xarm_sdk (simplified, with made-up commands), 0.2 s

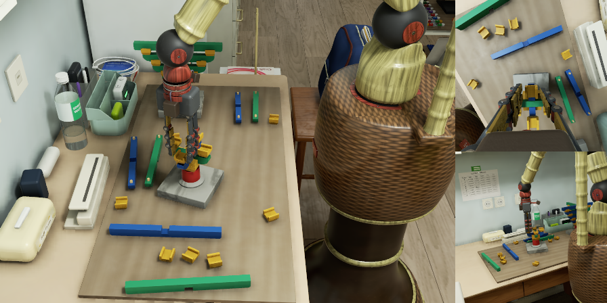R 571 135 175, 0 0 -100, 92 -40 0, 41. Camera 493 1158 955, -3 -79 -61, -100 4 0
arm.set_servo_cartesian([570.6, 134.7, 174.7, 179.9, 0.0, 66.4])
arm.set_gripper_position(267)

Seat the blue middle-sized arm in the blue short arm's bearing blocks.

arm.set_servo_cartesian([561.4, 127.2, 201.9, 179.9, 0.1, 66.9])
